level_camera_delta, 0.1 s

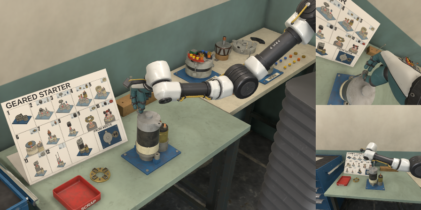R -23 902 1327, -1 100 -1, -44 1 90, 15, tips 15 32 124, 24 62 125, 6 62 125, -10 40 66, -22 39 59. Base. Camera 1107, 3 56 83, 100 -5 0

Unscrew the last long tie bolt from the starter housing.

R500499499501544499499t500500500i500500500m500500500r500500500l500500500 B500500500
